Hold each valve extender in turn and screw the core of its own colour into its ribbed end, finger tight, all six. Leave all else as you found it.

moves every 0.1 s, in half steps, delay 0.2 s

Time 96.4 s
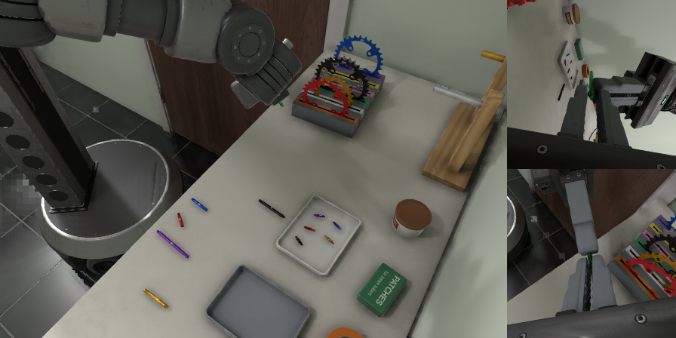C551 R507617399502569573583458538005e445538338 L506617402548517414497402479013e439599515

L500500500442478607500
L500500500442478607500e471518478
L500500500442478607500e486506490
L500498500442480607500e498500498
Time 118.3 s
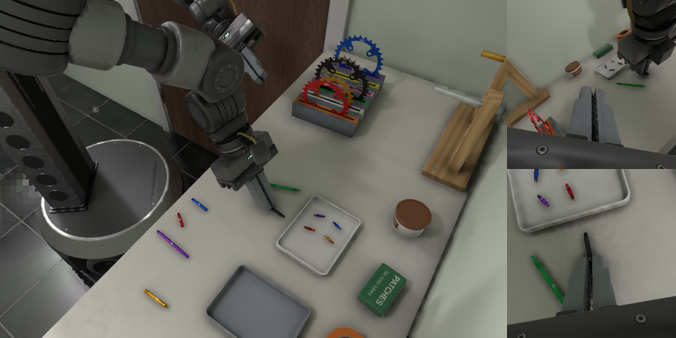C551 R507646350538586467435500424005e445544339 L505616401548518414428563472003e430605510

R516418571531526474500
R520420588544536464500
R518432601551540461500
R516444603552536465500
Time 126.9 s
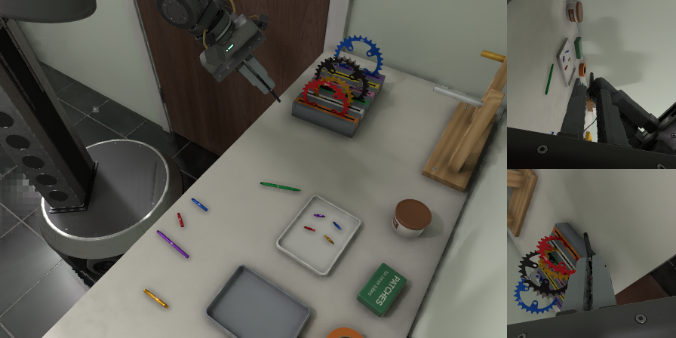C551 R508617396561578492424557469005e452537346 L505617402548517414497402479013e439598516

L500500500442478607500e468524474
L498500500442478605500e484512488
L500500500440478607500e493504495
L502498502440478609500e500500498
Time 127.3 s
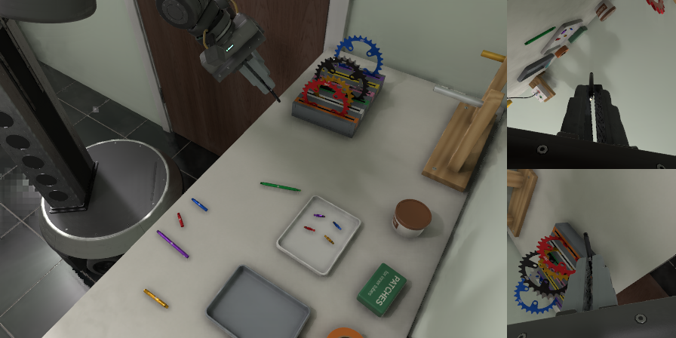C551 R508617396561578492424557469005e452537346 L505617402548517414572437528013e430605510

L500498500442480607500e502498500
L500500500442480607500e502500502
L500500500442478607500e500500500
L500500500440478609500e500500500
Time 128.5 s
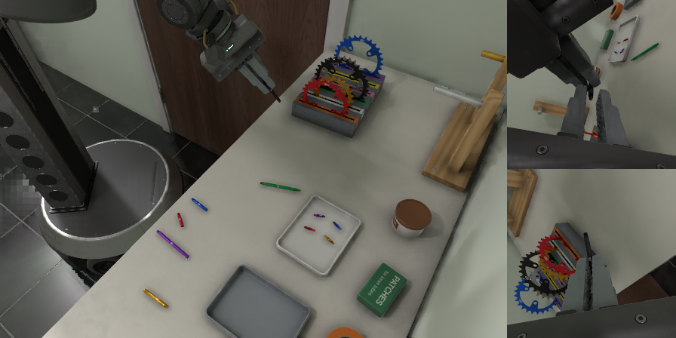C551 R508617396561578492424557469005e452537346 L505617402548517414456590494013e430605510

Le502500502
L498500500499500504500
hold
hold
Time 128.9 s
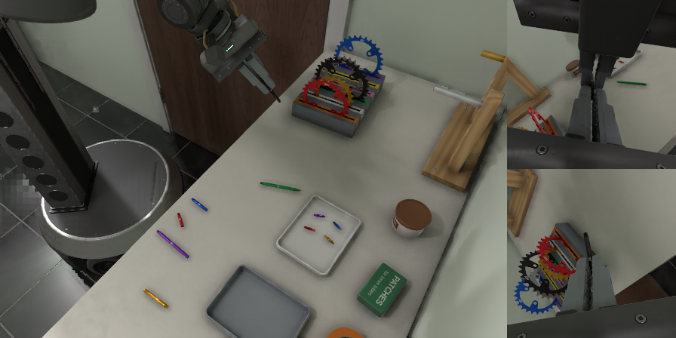C551 R508618396561578492424557469005e452537346 L505617402548518414428563472004e430605509

hold
L500500500522508457500e505496503
L500500500547516413500
L500500500558522393500
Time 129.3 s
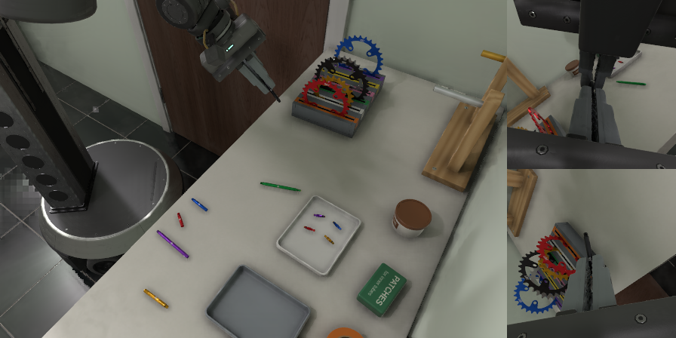C551 R508617396561578492424557469005e452537346 L505617402548518414429566474003e431605510

L500500502558522395500
L500500500558522393500e544460526
L498500500560522391500
L498498500560522393500
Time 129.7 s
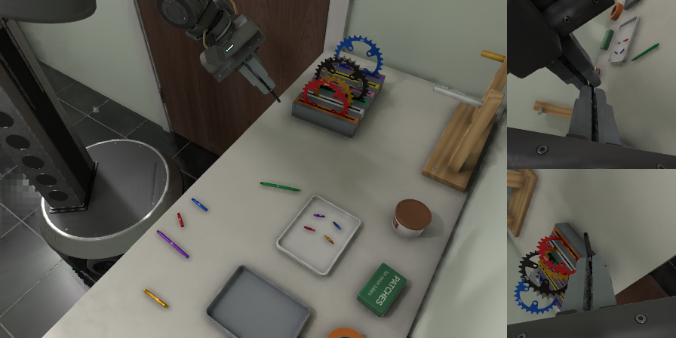C551 R508617396561578492424557469005e452537346 L505617402548517414484598511003e436601514

L500498500558522393500e538452509
L500500500558522393500
L500500500558522393500e532446498
L498500500558522393500
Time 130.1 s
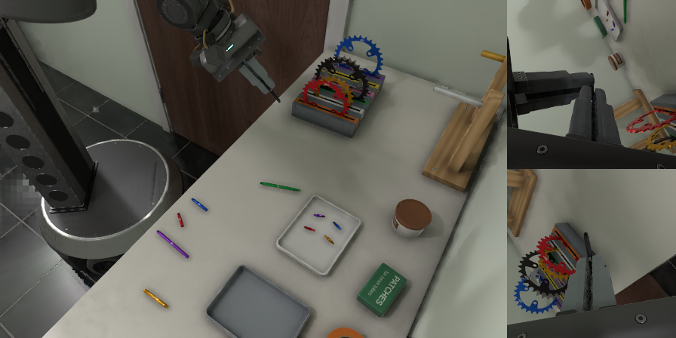C551 R508617396561578492424557469005e452537346 L505617402548517414565559548003e446589517

L498500500558522393500e529444488
L498500500558520393500
L500498500558520393500
L500500500560522391500e512466484
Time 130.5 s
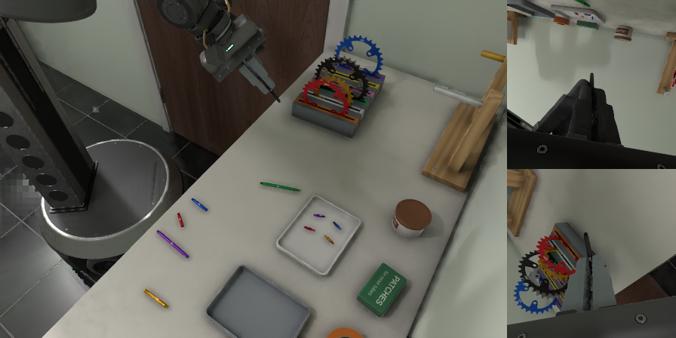C551 R508618396561579492424556469005e452537346 L505617402548517414587475543003e452578515

L500500500560522391500e505482491
L498500500558520393500e502496498
L498500500558520393500e498504502
L498500500558522393500e500500502
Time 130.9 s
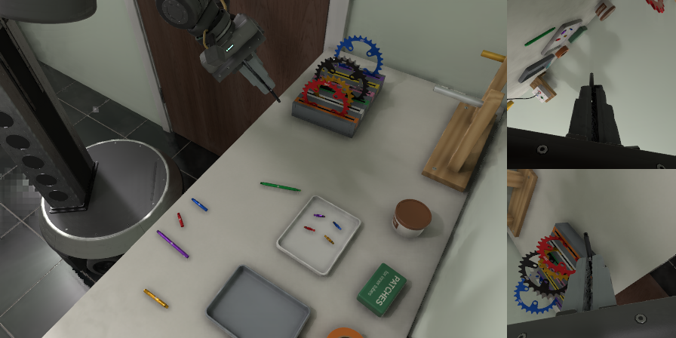C551 R508618396561578492424557469005e452537346 L505617402548517414551415511003e453574513

L500500500558522391500e498500500
L500500500560522391500e500498500
L500500500560522393500e500498500
L498500500560522391500e500498500
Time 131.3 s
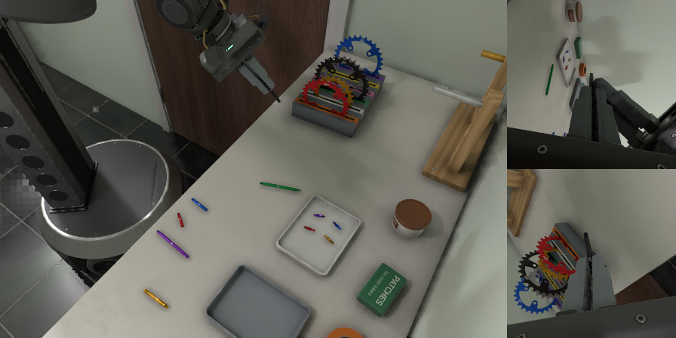C551 R508617396561578492424556469005e452537346 L505617402548517414468412465003e453574513

L498500500558522391500e498504502
L498500500558522391500e500500500
L500500500560522391500e500500500
L500500500560522391500e500498500
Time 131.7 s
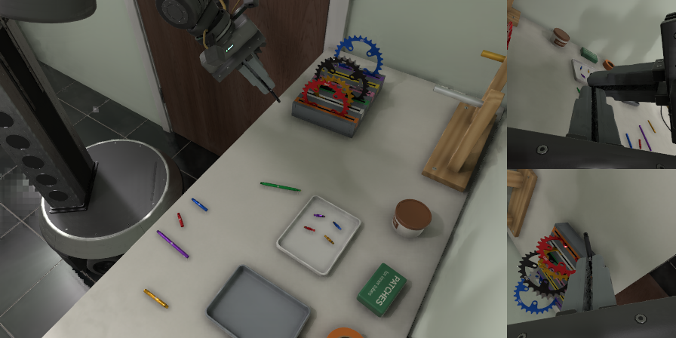C551 R508618396561579492424556469005e452537346 L505617402548518414420470449003e453574513

L500500500555520400510e498504502
L500500500535514435500
L498500500515506474500
hold
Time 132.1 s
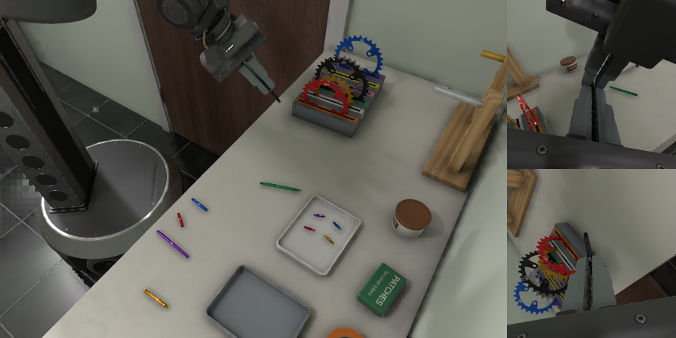C551 R508618396561578492424556469005e452537346 L505617402549517414425559470003e453574513

hold
L500498502
hold
hold
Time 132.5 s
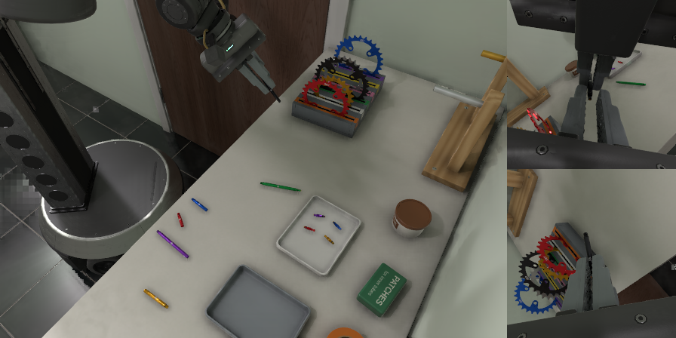C551 R508617396562578492424557469005e452537346 L505617402548518414428564473013e454573513

L500500500
L500500500497498506500
L500500500476492544500
L500500500455484583500
L500500502444478605500
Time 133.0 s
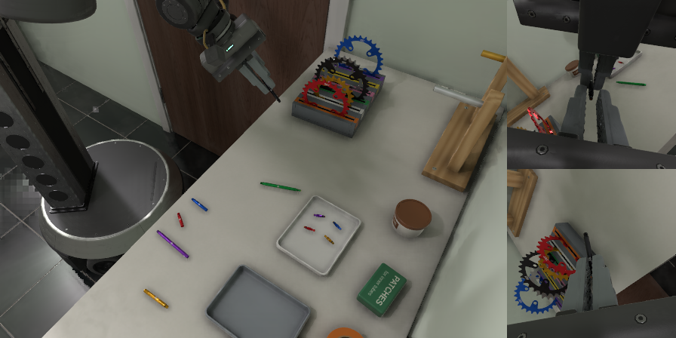C551 R508617396561578492424557469005e452537346 L505617402548518414425560470013e453575514

L500498502442478609500
L500500500440478609500
L498500500440478607500
L500500500442478607500
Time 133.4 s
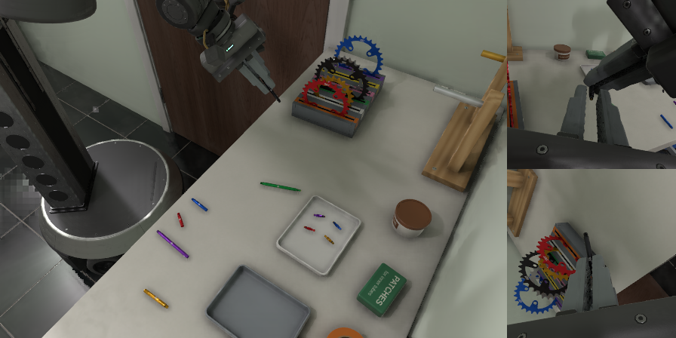C551 R508617396561578492424557469005e452537346 L505617402548518414416480449013e448586517

L500498500442478607500
L500498500442478607500
L498500500440478607500
L500500500442480607500
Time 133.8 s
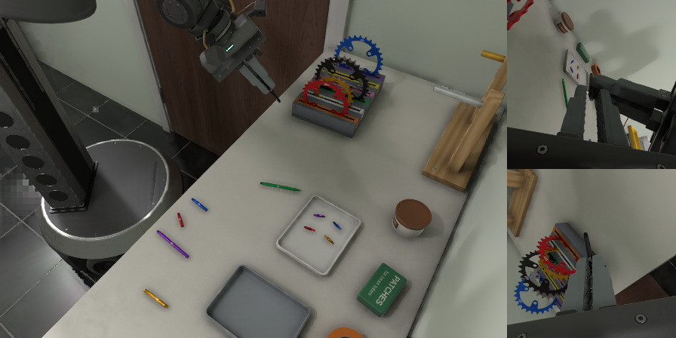C551 R508617396561578492424557469005e452537346 L505617402548518414459418460013e443594517

L500500500442480607500
L500498500442478609500
L498500500442478609500e469522478
L500500500442478607500e486510490
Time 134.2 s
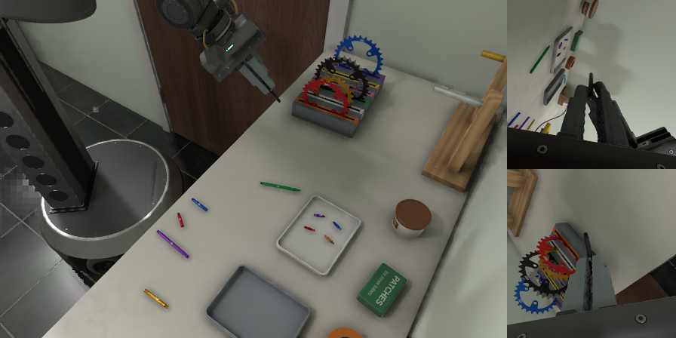C551 R508617396561578492424557469005e452537346 L505617402548517414544410506013e432604511

L500500502442478607500e498502498
L500500502442478607500e500500502
L500500500442478607500e502498502
L500500500440478607500e502500500
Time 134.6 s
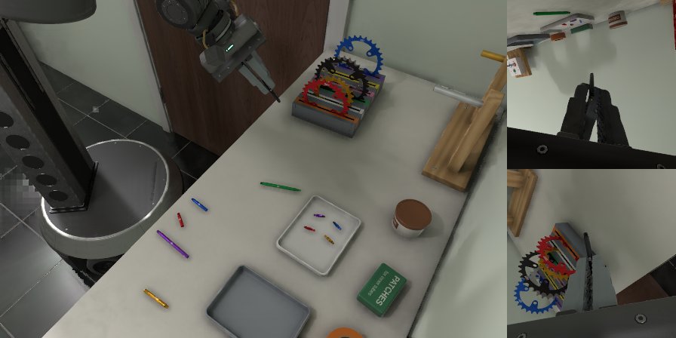C551 R508617396561578492424557469005e452537346 L505617402548517414585466540013e431605509

L500498500440478609500e500500498
L500500500440478609500e500500500
L500498500442480607500e502498502
L500500502442480607500e502500502
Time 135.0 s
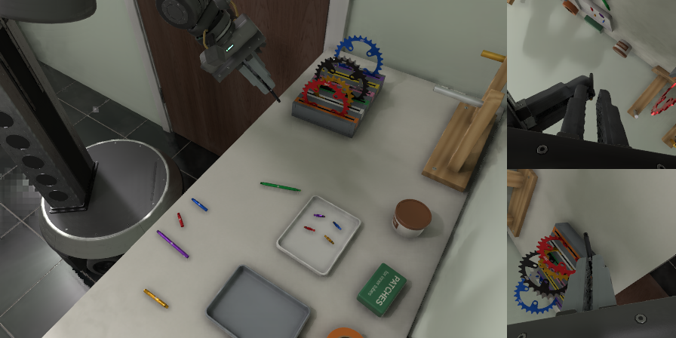C551 R508617396561578492424557469005e452537346 L505617402548517414570551550013e430605510

L500500502440478609500e500500500
L500500500440478609500e498500500
L498498500440478609500e500500500
L498500500442478607500e500500500
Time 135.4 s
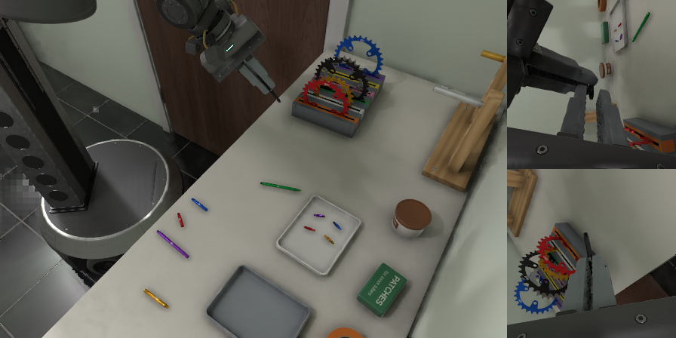C551 R508617396561578492424557469005e452537346 L505617402548517414493598516013e431605510

L500500500445480600487e500500500
L500500500464488563500
L500498500485494526500
hold
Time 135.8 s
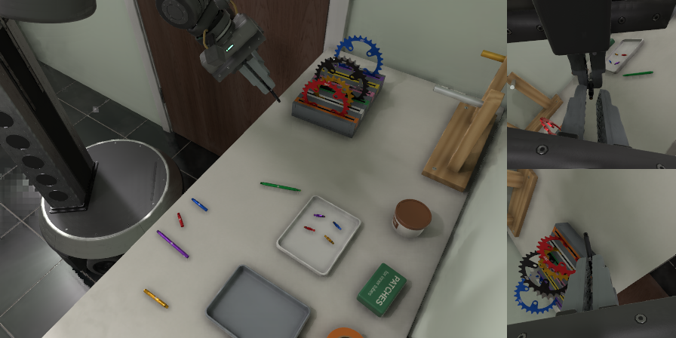C551 R508617396561578492424557469005e452537346 L505617402548518414435573478013e430605510

hold
hold
L500500500524510456500
L500500500547518413500
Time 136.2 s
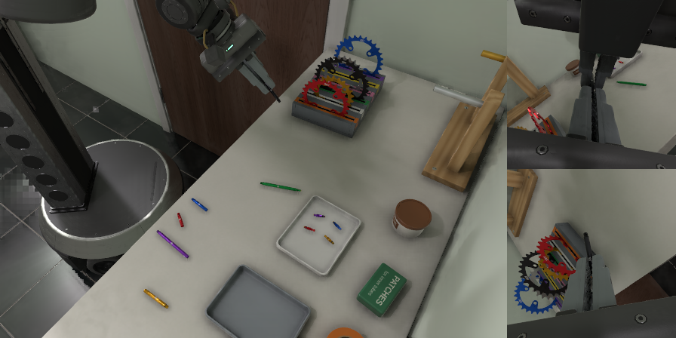C551 R508617396561578492424557469005e452537346 L505617402549518414428563472003e430606509

L500500500558522391500
L500500500558522393500
L500498500560522395500
L500498500558522395500
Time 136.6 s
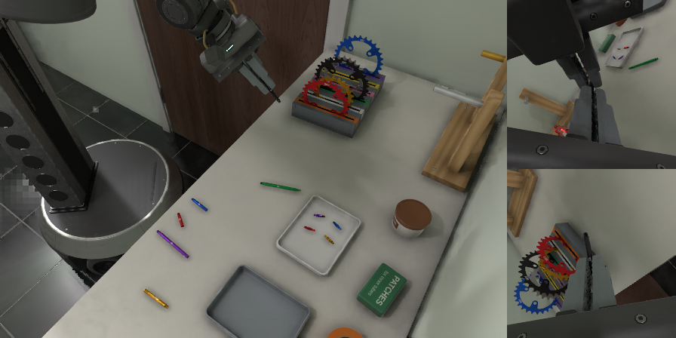C551 R508618396561578492424556469005e452537346 L505617402549517414476597505003e437601514

L500500500558522393500e540454515
L498500500558522393500
L500500500560522391500
L500500498558522393500e530448498
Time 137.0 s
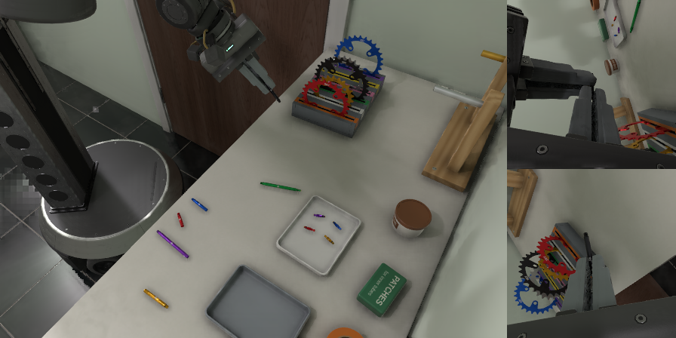C551 R508617396561578492424556469005e452537346 L505617402548517414541582540003e442594517

L498500498558522393500
L498500500558520395500e529444488
L498500500558520393500
L500500500558522393500
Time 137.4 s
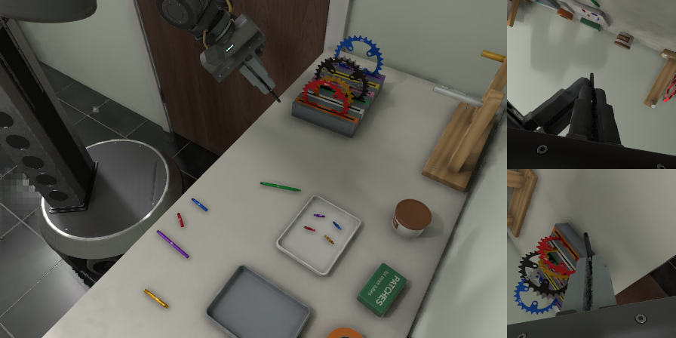C551 R508617396561578492424556469005e452537346 L505617402548517414586508550003e449584517

L500500500558522393500e512466484
L500500500560522393500e507480491
L500500500558522393500e502494498
L500500500560522391500e498502500
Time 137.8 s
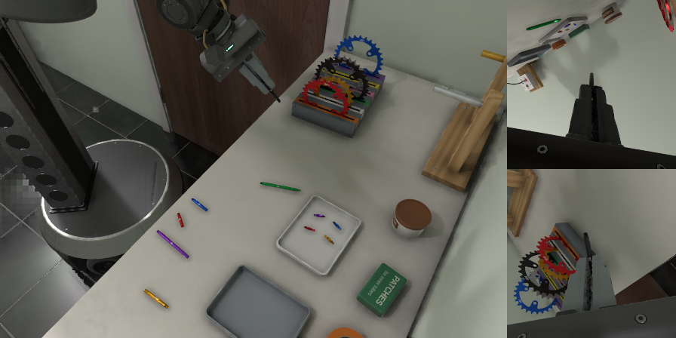C551 R508618396561578492424556469005e452537346 L505617402548517414559421517003e453574513

L500500500558522391500e498502500
L500500500558522391500e500500500
L498500500558522391500e500500500
L500498500558520391500e500500500
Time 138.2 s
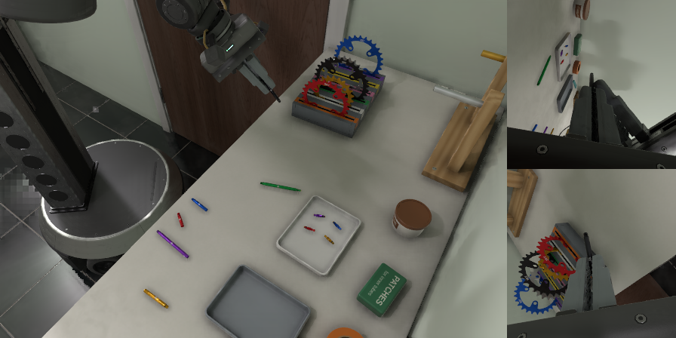C551 R508617396561578492424557469005e452537346 L505617402548518414486405473003e453574513

L500498500558520393500e500498498
L500500500560522391500e500500500
L500500500560522391500e500500500
L500500500558522391500e500502500
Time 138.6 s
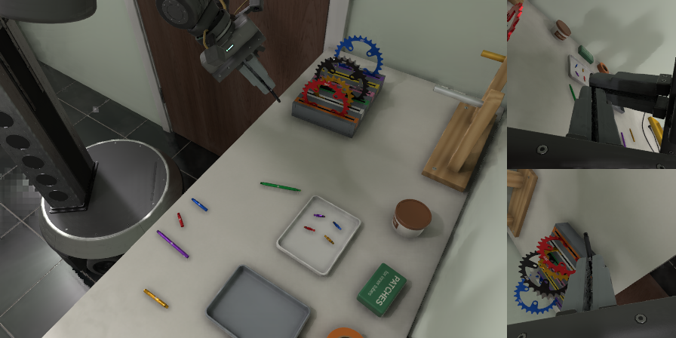C551 R508617396562578492424557469005e452537346 L505617402548518414424459449003e453573513

L500498500558522393500e500500500
L500500500555520400510e498502502
L498500500536514437500
L498500500515506474500
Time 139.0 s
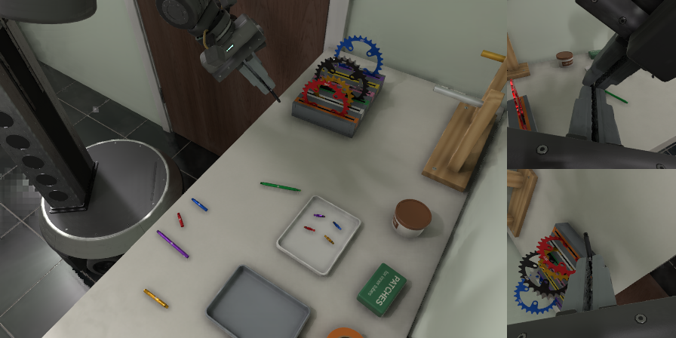C551 R508617396562578492424557469005e452537346 L505617402548518414418545463003e453573513

Le498506502
hold
hold
hold
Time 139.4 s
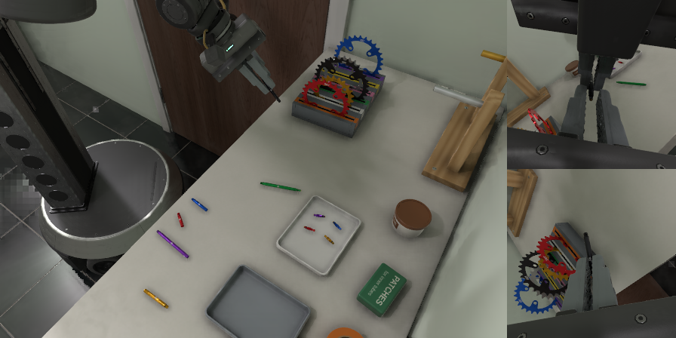C551 R508617396561578492424557469005e452537346 L505617402548518414428564473013e453574514

L500500500476492544500
L500500500453482587500
L500502500442478609500
L500498502442478607500
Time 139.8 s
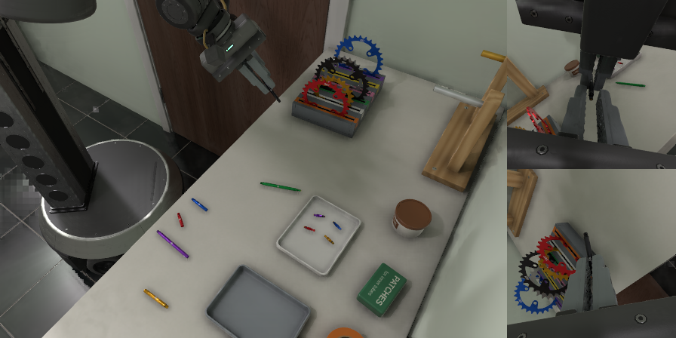C551 R508617396561578492424557469005e452537346 L505617402548518414422554468013e453575514

L500500502440478607500
L500498500442478605500
L500500500442478607500
L498498500440478609500
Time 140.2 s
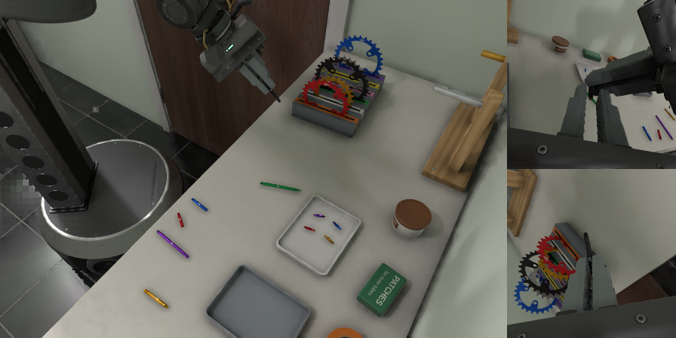C551 R508617396561578492424557469005e452537346 L505617402548518414420469449013e448587517

L498500500442478607500
L500500500442480605500
L500500500442480607500
L500498500442478609500
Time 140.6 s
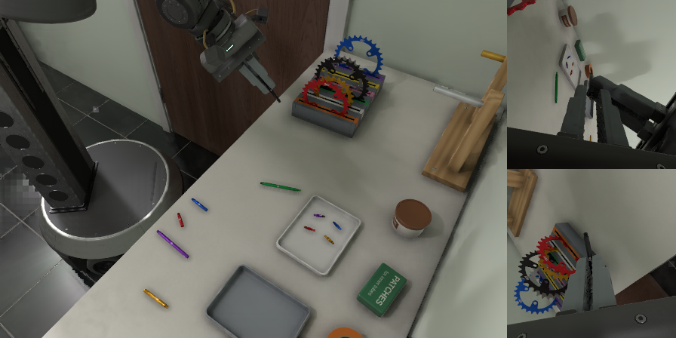C551 R508617396561578492424557469005e452537346 L505617402548518414477408469013e440597516

L500500500442478609500e464528475
L500500500442478607500e475516481
L500500502442478607500e491506493
L500498500442478607500e498502498
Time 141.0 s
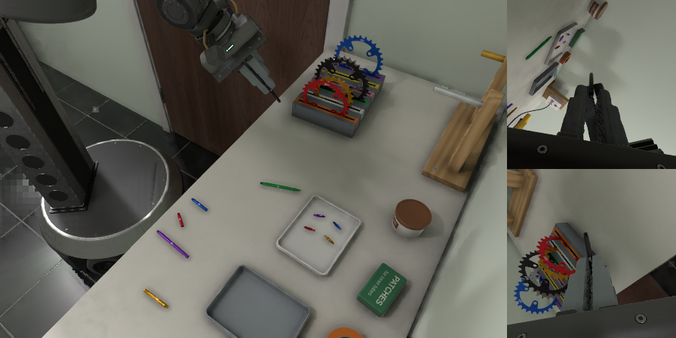C551 R508617396561578492424557469005e452537346 L505617402548517414560422518013e431605510

L500500500440478609500e500500500
L500498500440478607500e500500500
L500500500442478607500e500498502
L500500500440480609500e500500498
